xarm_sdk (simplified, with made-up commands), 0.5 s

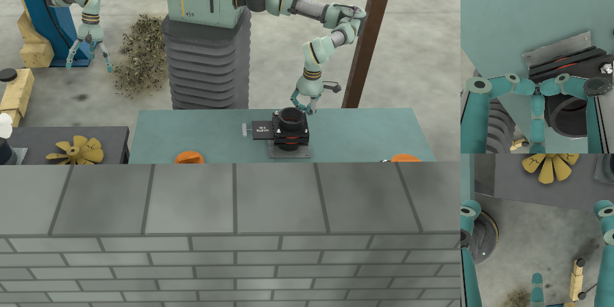R 431 -322 1073, 32 -9 -94, -9 -99 7, 142, tips 0 -82 147, 71 41 147, -71 41 147. L 382 483 985, 1 1 -100, 89 45 1, 9, tips 0 12 132, 11 -6 132, -11 -6 132. Base. Camera 1559 534 1979, -66 -19 -73, -27 96 -1
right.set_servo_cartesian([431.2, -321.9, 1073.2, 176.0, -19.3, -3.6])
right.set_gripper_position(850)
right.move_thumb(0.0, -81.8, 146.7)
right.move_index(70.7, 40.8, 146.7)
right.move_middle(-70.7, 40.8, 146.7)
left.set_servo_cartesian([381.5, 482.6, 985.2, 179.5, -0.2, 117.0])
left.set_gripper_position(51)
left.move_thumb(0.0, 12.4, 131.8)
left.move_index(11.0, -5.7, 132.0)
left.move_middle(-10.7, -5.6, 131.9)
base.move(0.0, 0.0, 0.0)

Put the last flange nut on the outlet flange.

right.set_servo_cartesian([431.0, -321.7, 1073.4, 176.0, -19.3, -3.6])
left.set_servo_cartesian([383.0, 470.9, 981.5, 180.0, 0.1, 120.5])
left.set_gripper_position(0)
left.move_thumb(0.0, 10.3, 131.0)
left.move_index(7.7, -3.8, 130.0)
left.move_middle(-6.6, -3.3, 129.4)
